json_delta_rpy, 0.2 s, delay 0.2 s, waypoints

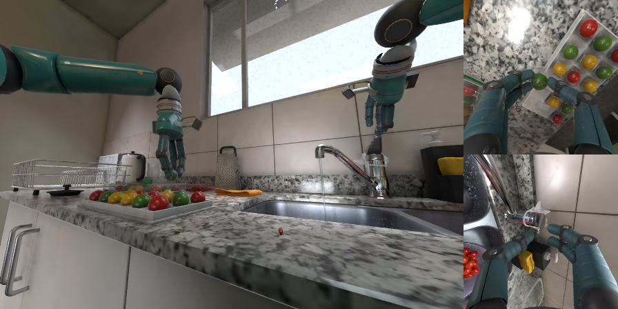R 717 -111 372, 82 0 -57, 57 -1 82, 21, tips 0 -20 145, 12 19 147, -12 19 147. L 432 360 244, 9 -4 -99, -89 -46 -6, 20, tips 0 18 145, 12 -18 146, -12 -20 147. Base. Head 29 -9. Camera 165 41 227, 86 48 15, 49 -87 0

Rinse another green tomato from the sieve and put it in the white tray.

{"right": {"position": {"x": 0.8, "y": -0.4, "z": 0.2}, "thumb": {"thumb_x": 0.0, "thumb_y": 0.3, "thumb_z": 0.0}, "index": {"index_x": 0.0, "index_y": -0.3, "index_z": -0.4}, "middle": {"middle_x": 0.0, "middle_y": -0.3, "middle_z": -0.4}}, "left": {"position": {"x": -52.4, "y": 73.8, "z": -10.0}, "rotation": {"roll": 0.4, "pitch": 0.6, "yaw": 0.2}, "grip": 0.04, "thumb": {"thumb_x": 0.0, "thumb_y": -5.0, "thumb_z": -1.7}, "index": {"index_x": 0.0, "index_y": 2.5, "index_z": -0.5}, "middle": {"middle_x": 0.0, "middle_y": 4.8, "middle_z": -1.9}}}
